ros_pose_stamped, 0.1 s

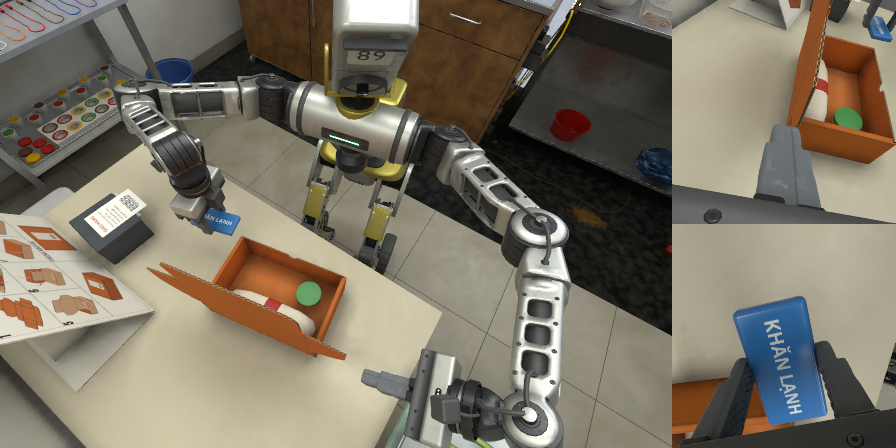R 387 -201 106, 0 0 -100, -100 -10 0, 50. L 570 222 185, 4 -86 -51, -100 -4 0, 0. Base. Camera 642 175 728, -48 -17 -86, -38 93 3
right_pose: {position: {x: 0.3872, y: -0.2011, z: 0.1062}, orientation: {x: 0.740, y: -0.672, z: -0.001, w: 0.002}}
right_gripper: {position: 0.0495}
left_pose: {position: {x: 0.5704, y: 0.2217, z: 0.1855}, orientation: {x: 0.625, y: -0.602, z: 0.359, w: 0.343}}
left_gripper: {position: 0.0000}
base: {forward: 0.0000, left: 0.0000, turn_left: 0.000}

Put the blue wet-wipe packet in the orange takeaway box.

right_pose: {position: {x: 0.4063, y: -0.1491, z: 0.1092}, orientation: {x: 0.728, y: -0.685, z: -0.001, w: -0.002}}
right_gripper: {position: 0.0466}
left_pose: {position: {x: 0.5702, y: 0.2217, z: 0.1854}, orientation: {x: 0.625, y: -0.602, z: 0.359, w: 0.343}}
